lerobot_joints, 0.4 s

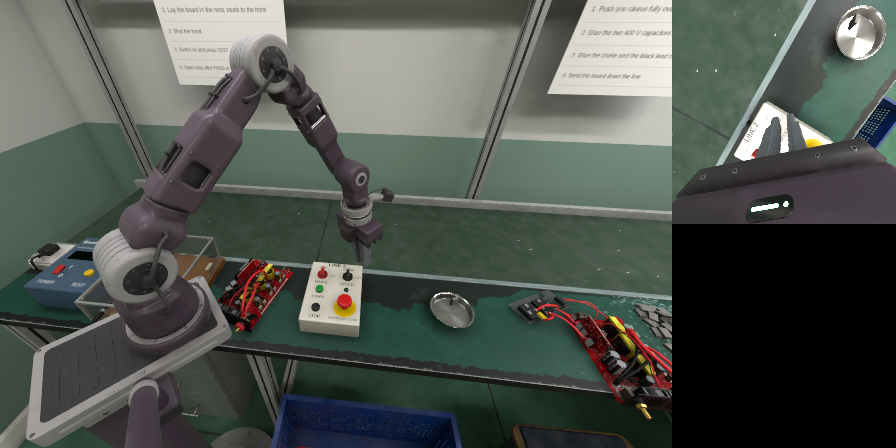R joints -8 44 -6 108 5 20 -1, 536 -32 893, 15 -4 -99, -1 -100 4, 13. Camera 164 -392 1400, 49 62 -61, 79 -62 0
{"j1.pos": -7.8, "j2.pos": 43.7, "j3.pos": -6.4, "j4.pos": 108.2, "j5.pos": 5.3, "j6.pos": 19.9, "j7.pos": -0.6, "grip.pos": 11}

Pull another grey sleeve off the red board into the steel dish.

{"j1.pos": -20.6, "j2.pos": 39.2, "j3.pos": -5.4, "j4.pos": 120.6, "j5.pos": 5.8, "j6.pos": 15.7, "j7.pos": 0.0, "grip.pos": 11}
